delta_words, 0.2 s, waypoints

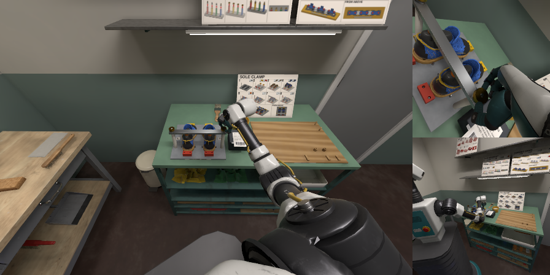R 95 556 612, 0 100 -1, -50 0 87, 15, tips 17 26 107, 18 67 108, 7 44 70, -10 42 62, -21 41 55. Base. Head -30 45. Camera 710, 0 71 71, 100 0 0

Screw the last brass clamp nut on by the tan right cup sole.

R left 1 open 5t501498499i501504500m500500500r500500500l500500500 B500500500 E501500
